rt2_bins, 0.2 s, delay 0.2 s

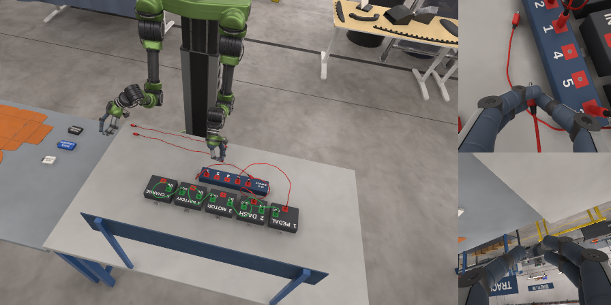R 640 -269 216, 78 -23 -59, 39 91 15, 23, tips 0 -21 145, 12 19 147, -12 19 147. L 550 297 89, 19 39 -90, 93 -38 3, 0, tips 0 9 144, 12 0 143, -12 -14 147. Base. Camera 1399 439 1203, -63 -7 -78, -22 97 8

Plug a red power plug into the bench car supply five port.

0 128 128 128 128 128 128 209 128 128 128 128 128 128 128 128 128 146 128 134 99 131 120 255 128 128 128 128 128 128 128 128 128 128 128 128
